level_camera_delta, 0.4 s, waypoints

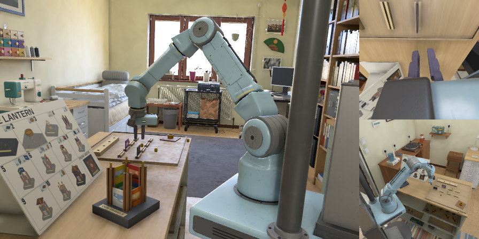R -158 302 1141, -1 99 11, 99 0 11, 16. Base. Camera 413, 1 19 98, 100 -4 0

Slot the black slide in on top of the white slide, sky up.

R493527551488525500500 B500500500
